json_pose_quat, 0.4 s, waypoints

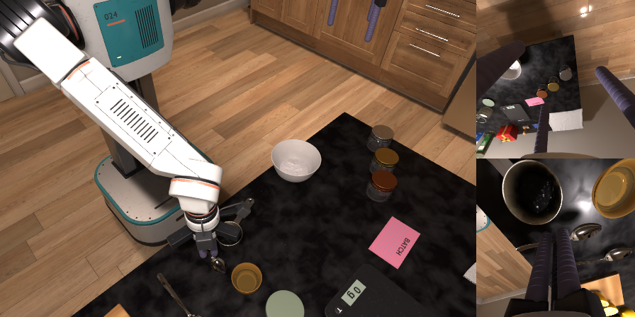R 733 -226 47, 4 0 -100, 91 41 3, 12. L 631 385 341, 0 0 -100, 0 100 0, 116. Camera 1046 -423 759, -49 46 -74, 68 73 0
{"right": {"position": [0.733, -0.226, 0.047], "rotation": [0.016, 0.544, 0.839, 0.010], "gripper": 0.012}, "left": {"position": [0.631, 0.385, 0.341], "rotation": [0.001, 0.000, -1.000, 0.000], "gripper": 0.116}}

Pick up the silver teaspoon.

{"right": {"position": [0.734, -0.227, 0.055], "gripper": 0.009}, "left": {"rotation": [0.000, 0.000, -1.000, 0.000]}}
